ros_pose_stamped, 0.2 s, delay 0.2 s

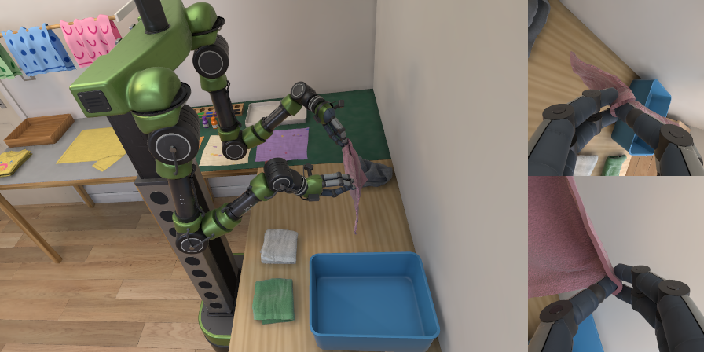R 502 -117 291, 96 20 -20, 24 -16 96, 0, tips 0 -6 146, 12 6 147, -12 5 147. L 503 107 290, 50 -51 -70, 29 -66 69, 0, tips 0 5 145, 12 -6 148, -12 -4 147. Base. Camera 446 -897 1062, -18 73 -66, 98 9 -17
right_pose: {position: {x: 0.5024, y: -0.1172, z: 0.2909}, orientation: {x: 0.549, y: 0.548, z: 0.529, w: 0.345}}
right_gripper: {position: 0.0000}
right_thumb: {thumb_x: 0.0000, thumb_y: -0.0063, thumb_z: 0.1461}
right_index: {index_x: 0.0115, index_y: 0.0065, index_z: 0.1475}
right_middle: {middle_x: -0.0115, middle_y: 0.0047, middle_z: 0.1470}
left_pose: {position: {x: 0.5029, y: 0.1067, z: 0.2899}, orientation: {x: 0.891, y: 0.237, z: 0.192, w: 0.335}}
left_gripper: {position: 0.0000}
left_thumb: {thumb_x: 0.0000, thumb_y: 0.0050, thumb_z: 0.1449}
left_index: {index_x: 0.0115, index_y: -0.0061, index_z: 0.1475}
left_middle: {middle_x: -0.0115, middle_y: -0.0041, middle_z: 0.1469}
base: {forward: 0.0000, left: 0.0000, turn_left: 0.000}

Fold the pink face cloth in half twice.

right_gripper: {position: 0.0001}
right_thumb: {thumb_x: 0.0000, thumb_y: 0.0126, thumb_z: 0.1362}
right_index: {index_x: 0.0115, index_y: -0.0090, index_z: 0.1401}
right_middle: {middle_x: -0.0115, middle_y: -0.0090, middle_z: 0.1399}
left_thumb: {thumb_x: 0.0000, thumb_y: -0.0115, thumb_z: 0.1365}
left_index: {index_x: 0.0115, index_y: 0.0101, index_z: 0.1406}
left_middle: {middle_x: -0.0115, middle_y: 0.0091, middle_z: 0.1407}
base: {forward: -0.0001, left: -0.0003, turn_left: 0.000}
